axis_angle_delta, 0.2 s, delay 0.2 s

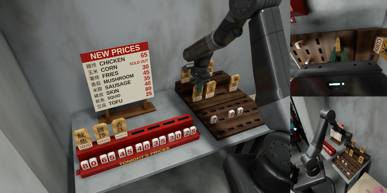R 546 168 77, -1 0 -100, 93 36 -1, 12. Base. Camera -294 399 685, 79 5 -61, 3 -100 -5

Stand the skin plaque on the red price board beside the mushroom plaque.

position: 0.0 0.0 1.1; gripper: 0.0
base: 0.0 0.0 0.0
